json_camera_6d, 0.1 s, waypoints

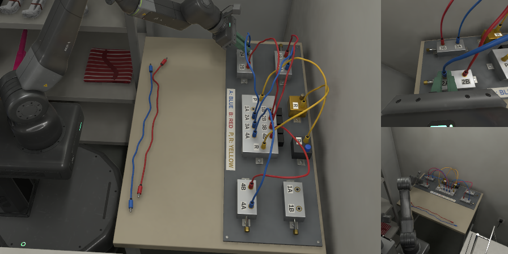R 180 -260 1496, 71 44 55, -6 82 -58, 11. Base. Camera 1948, 0 -57 -82
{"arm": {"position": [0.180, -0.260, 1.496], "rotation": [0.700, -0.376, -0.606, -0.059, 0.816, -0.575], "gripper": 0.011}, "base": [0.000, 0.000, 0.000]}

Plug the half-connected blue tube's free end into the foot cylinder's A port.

{"arm": {"position": [0.180, -0.254, 1.503], "rotation": [0.699, -0.378, -0.607, -0.059, 0.816, -0.575], "gripper": 0.000}, "base": [0.000, 0.001, 0.001]}
